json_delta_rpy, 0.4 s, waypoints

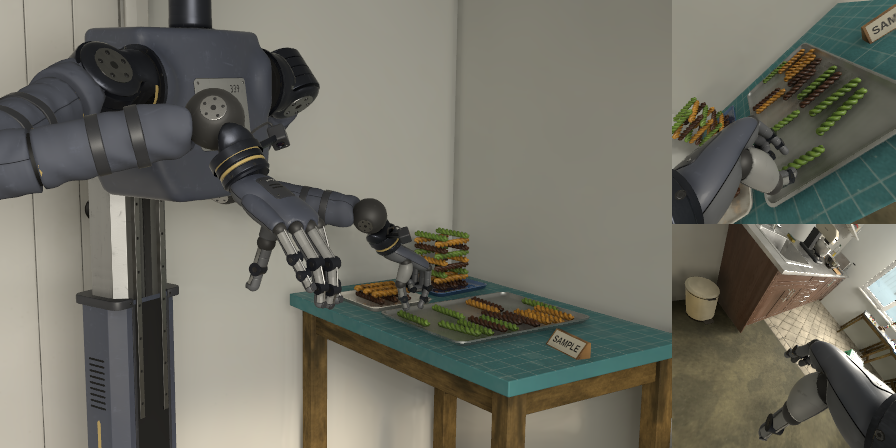R 490 -307 284, 0 0 -100, 100 0 0, 96, tips 15 -12 123, 21 106 124, 4 106 125, -13 107 122, -28 104 102. L 169 545 44, 0 0 -100, -42 -91 0, 10, tips 15 -29 124, 15 -65 126, 7 -43 74, -10 -40 66, -21 -39 60. Base. Camera 1151 -1181 541, -56 81 -16, 82 57 0

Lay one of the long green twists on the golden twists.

{"right": {"position": {"x": 0.0, "y": -0.3, "z": -0.2}}, "left": {"position": {"x": -1.2, "y": 0.0, "z": -18.8}, "rotation": {"roll": 0.0, "pitch": -0.1, "yaw": -0.3}, "thumb": {"thumb_x": 0.1, "thumb_y": -0.6, "thumb_z": 0.0}, "index": {"index_x": -0.1, "index_y": 0.2, "index_z": -0.1}, "middle": {"middle_x": 0.0, "middle_y": -0.1, "middle_z": 0.2}, "ring": {"ring_x": 0.0, "ring_y": 0.0, "ring_z": 0.1}, "little": {"little_x": 0.6, "little_y": 0.0, "little_z": -0.7}}}
